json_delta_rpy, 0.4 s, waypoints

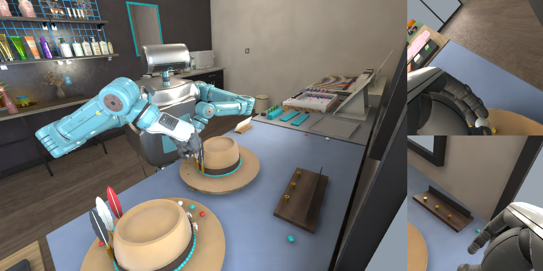R 562 -260 1062, -14 40 -91, 94 34 0, 9, tips 16 30 124, 16 64 125, 7 44 74. L 340 -95 876, 0 0 -100, 18 98 0, 10, tips 15 -33 124, 24 -57 125, 6 -59 125. Base. Camera 911 -547 1320, -64 63 -44, 72 69 -6

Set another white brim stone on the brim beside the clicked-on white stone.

{"right": {"position": {"x": -0.1, "y": 0.3, "z": -0.1}, "grip": 0.10, "thumb": {"thumb_x": -0.2, "thumb_y": 0.5, "thumb_z": 0.0}, "index": {"index_x": -0.1, "index_y": -0.2, "index_z": 0.0}, "middle": {"middle_x": 0.0, "middle_y": 0.0, "middle_z": 0.2}}, "left": {"position": {"x": -0.4, "y": 0.6, "z": -8.5}, "grip": 0.00, "thumb": {"thumb_x": 1.1, "thumb_y": -10.5, "thumb_z": -2.7}, "index": {"index_x": -1.4, "index_y": 6.4, "index_z": -2.4}, "middle": {"middle_x": -0.2, "middle_y": 5.8, "middle_z": -2.3}}, "base": {"forward": 0.0, "left": -0.1, "turn_left": 0.0}}
